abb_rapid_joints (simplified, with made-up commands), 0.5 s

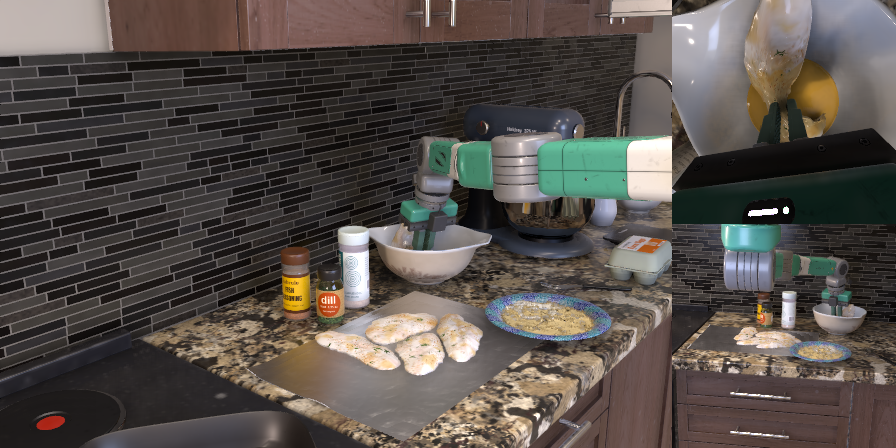R joints -2 84 92 43 -82 -70 160, 690 -244 53, 24 -9 -97, -38 -93 0, 11. Torso joints 267. Base. Camera -110 920 502, 64 -72 -26, -75 -66 -2
MoveAbsJ [-1.9,83.7,92.1,42.8,-81.8,-69.9,159.8], v10, fine, tool0;
g_MoveTo 11.3;
Set_torso [266.5];
Set_base [0.0,0.0,0.0];

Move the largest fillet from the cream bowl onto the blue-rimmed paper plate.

MoveAbsJ [-2.2,83.9,91.9,43.3,-81.8,-70.1,159.9], v10, fine, tool0;
g_MoveTo 8.3;
Set_base [0.0,0.3,0.0];
